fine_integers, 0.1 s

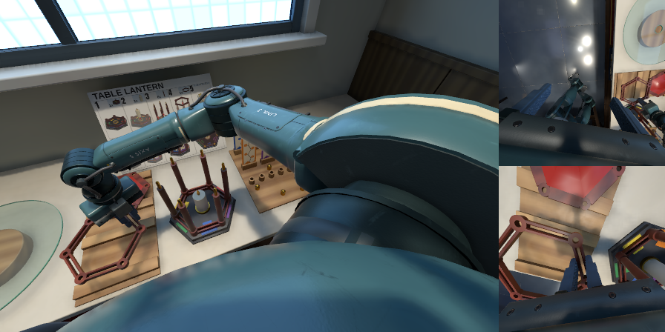R 489 -44 878, 0 0 -100, 5 -100 0, 15. L 299 332 1199, -1 0 -100, 70 -71 0, 110. Base. Head -49 48. Camera 81 -60 1372, 44 -51 -74, -76 -66 0
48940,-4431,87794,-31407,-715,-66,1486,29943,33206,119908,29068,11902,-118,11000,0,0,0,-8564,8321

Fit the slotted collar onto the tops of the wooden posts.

48756,-5275,93271,-31412,-712,-11,0,29931,33200,119917,29069,11903,-113,11000,-10,12,1,-8549,8317
